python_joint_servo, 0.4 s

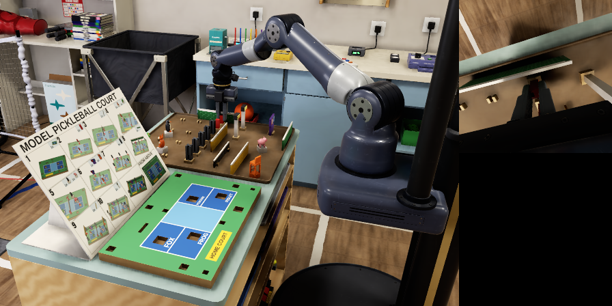R joints 35 73 37 0 69 56, 592 -366 40, 0 0 -100, -100 1 0, 13. Torso joints 441. Base. Camera 120 1118 656, 25 -86 -44, -96 -29 1
arm.servo_j([0.604, 1.276, 0.654, 0.000, 1.206, 0.980])
arm.gripper.move(0.013)
torso.move(0.441)
base.move(0.000, 0.000, 0.000)

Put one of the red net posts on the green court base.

arm.servo_j([0.603, 1.228, 0.661, 0.000, 1.249, 0.973])
arm.gripper.move(0.000)
